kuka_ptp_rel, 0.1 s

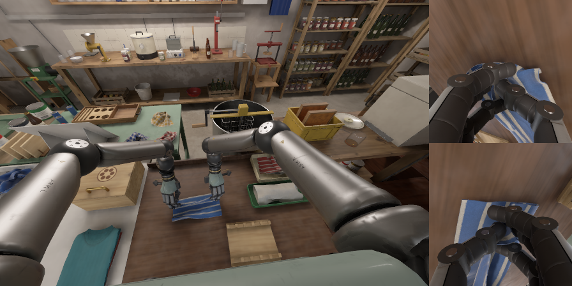R joints 80 0 -129 59 -63 37 -55, 446 -46 38, -50 4 -87, -78 -45 43, 0, tips 0 -3 143, 23 -4 142, 0 12 150, -23 -4 143. L joints 78 20 -119 71 -71 25 -65, 428 162 42, -50 -5 -86, 79 -44 -43, 0, tips 0 3 143, 23 7 143, 0 -12 150, -23 6 143. Torso joints 851. Base. Camera 137 -8 778, 68 -8 -73, -11 -99 0

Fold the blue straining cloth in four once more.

R: PTP_REL {A1 0.58, A2 0.86, A3 0.76, A4 2.21, A5 0.08, A6 -1.72, A7 0.94}
L: PTP_REL {A1 0.46, A2 1.08, A3 0.56, A4 2.30, A5 0.24, A6 -1.46, A7 1.27}
